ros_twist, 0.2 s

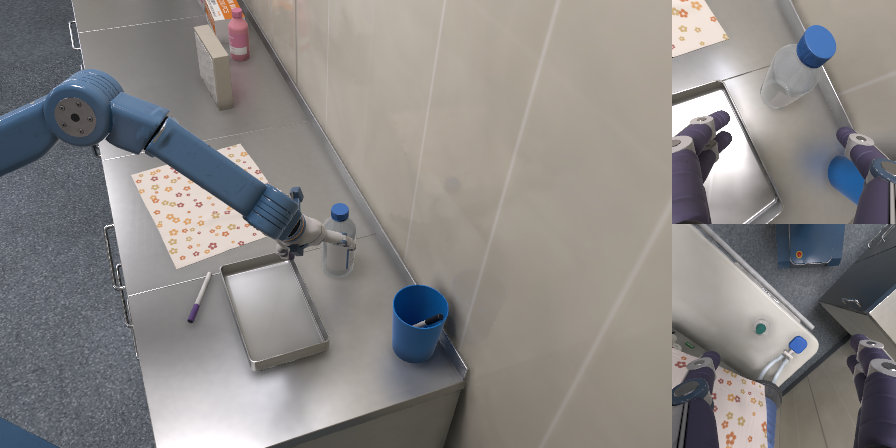R 547 -225 362, 0 0 -100, 0 100 0, 126, tips 0 -75 146, 12 74 147, -12 74 147. L 641 565 150, 12 55 -83, 92 24 30, 108, tips 0 63 145, 12 -62 147, -12 -62 147. Camera 999 -218 1052, -27 66 -70, 91 41 3

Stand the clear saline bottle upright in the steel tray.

right_twist: {linear: {x: 0.000, y: 0.000, z: 0.000}, angular: {x: 0.00, y: 0.00, z: 0.00}}
right_gripper: {position: 0.126}
right_thumb: {thumb_x: 0.000, thumb_y: 0.000, thumb_z: 0.000}
right_index: {index_x: 0.000, index_y: 0.000, index_z: 0.000}
right_middle: {middle_x: 0.000, middle_y: 0.000, middle_z: 0.000}
left_twist: {linear: {x: -0.020, y: 0.010, z: -0.009}, angular: {x: 0.37, y: 0.35, z: -0.51}}
left_gripper: {position: 0.108}
left_thumb: {thumb_x: 0.000, thumb_y: 0.000, thumb_z: 0.000}
left_index: {index_x: 0.000, index_y: 0.000, index_z: 0.000}
left_middle: {middle_x: 0.000, middle_y: 0.000, middle_z: 0.000}
